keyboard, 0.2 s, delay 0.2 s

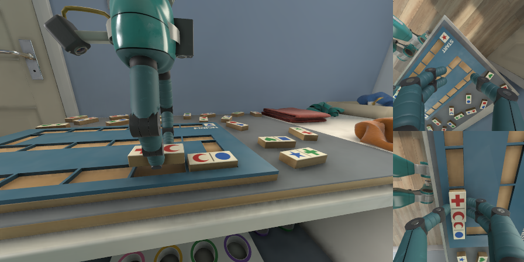R -48 67 152, 1 100 1, -17 -1 99, 25, tips 0 -22 145, 12 20 146, -12 20 147. L -367 -91 195, 0 100 0, -76 0 65, 44, tips 0 31 145, 12 -30 146, -12 -30 146. Base. Head 6 17. Camera 127, 0 30 96, 100 0 0

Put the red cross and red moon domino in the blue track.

R> f4 x15
